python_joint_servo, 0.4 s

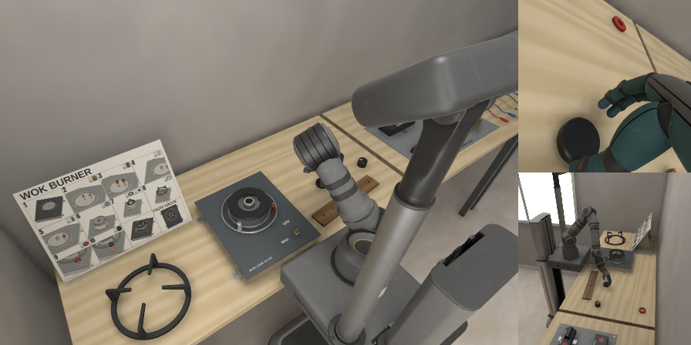R joints -35 37 -62 135 -50 -15 87, 407 -184 38, 2 -1 -100, 71 -70 2, 60, tips 13 3 105, 20 75 105, 6 76 105. Torso joints 577. Base. Camera -193 494 938, 59 -39 -71, -55 -83 -1
arm.servo_j([-0.613, 0.640, -1.076, 2.354, -0.877, -0.266, 1.516])
arm.gripper.move(0.060)
arm.move_thumb(0.013, 0.003, 0.105)
arm.move_index(0.020, 0.075, 0.105)
arm.move_middle(0.006, 0.076, 0.105)
torso.move(0.577)
base.move(0.000, 0.000, 0.000)

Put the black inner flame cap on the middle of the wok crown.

arm.servo_j([-0.596, 0.788, -1.042, 2.342, -0.765, -0.366, 1.507])
arm.gripper.move(0.061)
arm.move_thumb(0.013, 0.002, 0.105)
arm.move_index(0.020, 0.076, 0.105)
